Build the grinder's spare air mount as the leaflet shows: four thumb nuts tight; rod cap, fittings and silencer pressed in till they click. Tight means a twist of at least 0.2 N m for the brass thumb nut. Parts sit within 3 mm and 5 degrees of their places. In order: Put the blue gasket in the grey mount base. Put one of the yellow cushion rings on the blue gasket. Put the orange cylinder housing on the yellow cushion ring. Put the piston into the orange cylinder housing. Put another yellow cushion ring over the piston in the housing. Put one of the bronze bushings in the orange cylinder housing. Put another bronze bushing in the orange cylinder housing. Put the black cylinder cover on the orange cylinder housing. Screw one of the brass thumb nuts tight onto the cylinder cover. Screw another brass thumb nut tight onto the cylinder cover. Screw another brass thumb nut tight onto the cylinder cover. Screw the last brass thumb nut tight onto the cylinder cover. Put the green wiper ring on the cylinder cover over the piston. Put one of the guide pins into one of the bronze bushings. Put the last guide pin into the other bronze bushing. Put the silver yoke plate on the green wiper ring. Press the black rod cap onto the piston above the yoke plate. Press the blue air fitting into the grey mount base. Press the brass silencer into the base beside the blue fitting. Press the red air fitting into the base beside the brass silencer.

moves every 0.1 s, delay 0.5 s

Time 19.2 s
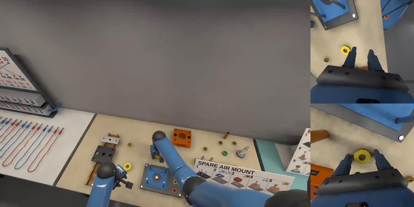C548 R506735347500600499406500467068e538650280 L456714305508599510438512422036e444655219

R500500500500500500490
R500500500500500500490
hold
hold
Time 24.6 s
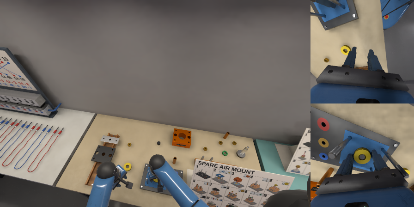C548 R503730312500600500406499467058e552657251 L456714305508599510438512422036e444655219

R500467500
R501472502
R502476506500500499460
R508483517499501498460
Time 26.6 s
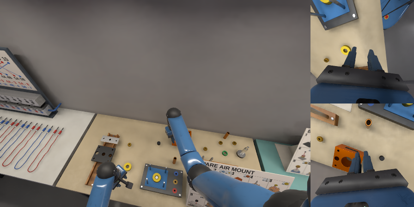C548 R533710362510599488406506467012e544646291 L456714305508599510438512422036e444655219

R501502501
hold
hold
R499506500
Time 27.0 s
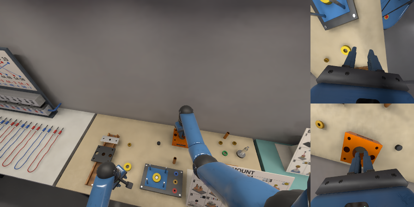C548 R545716374502600497405501469012e549643297 L456714305508599510438512422036e443655219

R499512501
R499514501
R499514500
R500513499
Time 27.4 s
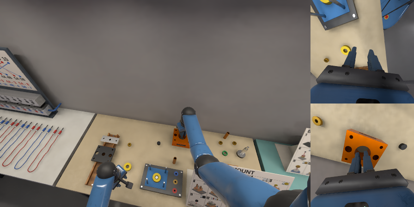C548 R547718375500600500405500468012e551643297 L456714305508599510438512422036e444655219

R500510500501499500524
R500506500
R500503500
R500502500
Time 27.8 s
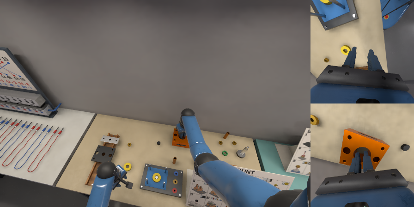C548 R547723376500600500405500468012e550642299 L456714305507599510438512422036e443655219

hold
hold
hold
hold
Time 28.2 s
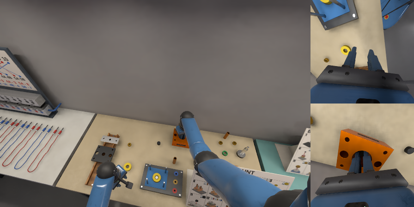C548 R547727375500600500405501468012e550641300 L456714305508599510438512422036e444655219

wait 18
R499493499
R498486499499500500500
R494477499498500499500
R489471496497500498500
R481469487495500497500
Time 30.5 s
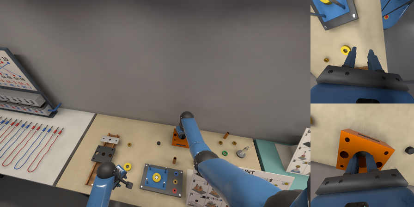C548 R547728376500600501405501468025e550641300 L456714305507599510438512422036e443655219

R475468481494500496500
R472469476495499497500
R472471473496499498500
R473474470
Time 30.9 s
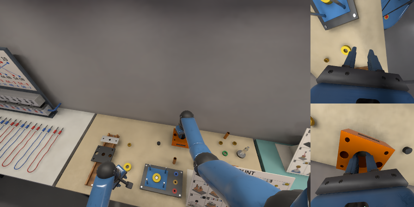C548 R545724374501600498405500468025e549642298 L456714304507599510438512422036e443655218

R475475468
R477476466501500502500
R477477464502500502500
R477479463503500502500
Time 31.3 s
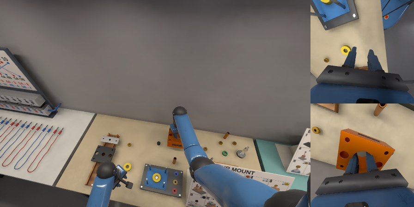C548 R536713366506599490406502467025e545644294 L456714304507599510438512422036e443655219

R478481463503500502500
R479482462503500503500
R480482462504500503500
R480484461504500502500
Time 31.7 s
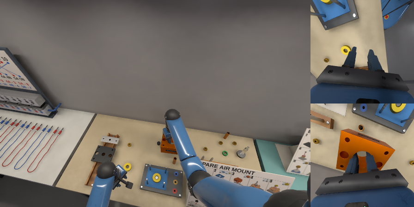C548 R525704352506599489406502467025e543650282 L456714304508599510438512422036e444655219

R480486461503500502500
R481489463502501502500
R483492467502501501500
R487497475
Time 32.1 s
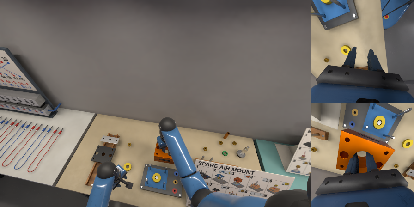C548 R515698336502600494406500467025e545654268 L456714304508599510438512422036e444655219

R491502484
R495506493
R498507497
R500503499
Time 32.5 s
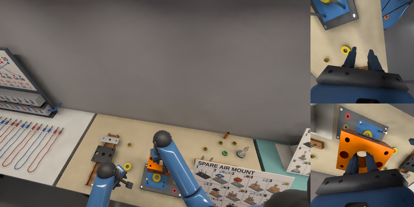C548 R507694320500600499405499468025e548656256 L456714305508599510438512422036e444655219

hold
hold
R499494499
hold
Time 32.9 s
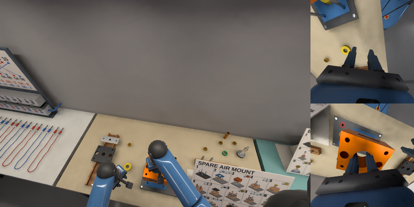C548 R503696312500600500405500468025e551657251 L456714305508599510438512422036e444655219

hold
hold
hold
hold
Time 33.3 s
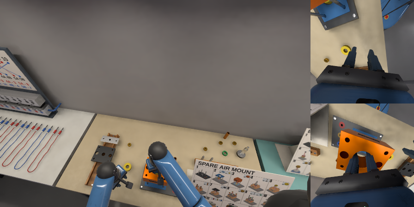C548 R503699312499600500405499468025e551657251 L456714304507599510438512422036e444655219

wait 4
R501495499501500499500
R501495499502500498500
R500497499
R500499500
R500501500
R500501499
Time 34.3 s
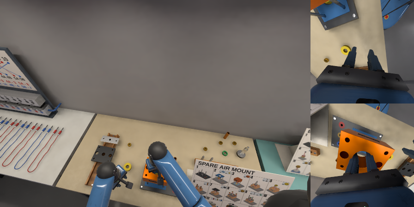C548 R502698312499600500405499468025e551657251 L456714304508599510438512422036e444655219

R500500499
R500499499
hold
hold
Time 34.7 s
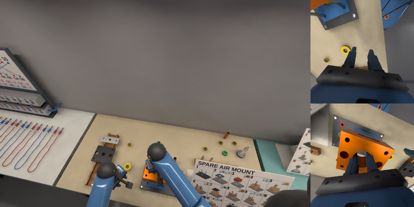C548 R503699312501600501405502468025e551657250 L456714304508599510438512422036e444655219

hold
hold
hold
hold
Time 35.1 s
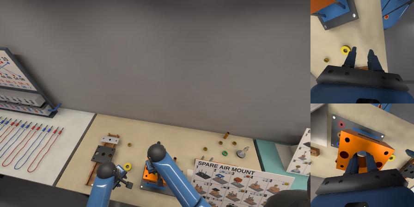C548 R503702312501600501405501468025e552657250 L456714304508599510438512422036e444655219

R500503499
R500511499
R501518499
R500520500
R500522499
R500522499
R500518499
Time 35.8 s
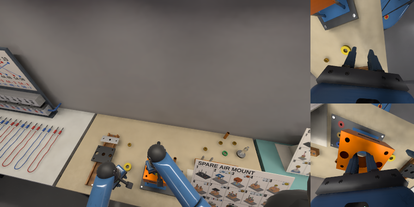C548 R503703312501600501405501468025e552657250 L456714304508599510438512422036e444655219

R500511499500500500490
R500502500
hold
R500496499
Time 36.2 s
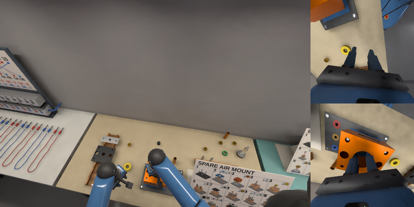C548 R503714312501600501405501468025e552657249 L456714304507599510438512422036e444655219

hold
L500500500
hold
hold
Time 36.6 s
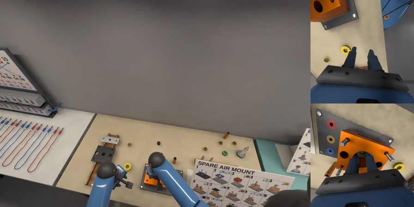C548 R503722312501600501405501468025e552657249 L456714304507599510438512422036e444655219

hold
hold
hold
R500489500
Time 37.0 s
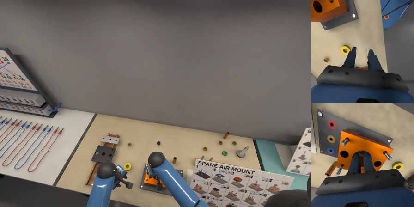C548 R503721313501600501405501468015e552657250 L456714305508599510438513422036e444655219

R501478500500500500527
R504468502
R510463506
R522464511499500500500
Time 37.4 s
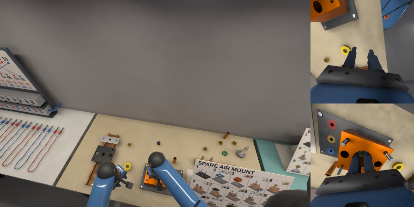C548 R503721312501600501405501468015e552657250 L456714305508599510438512422036e444655219

R534469517
R542476520499501500500
R547482520
R549487519499500499500
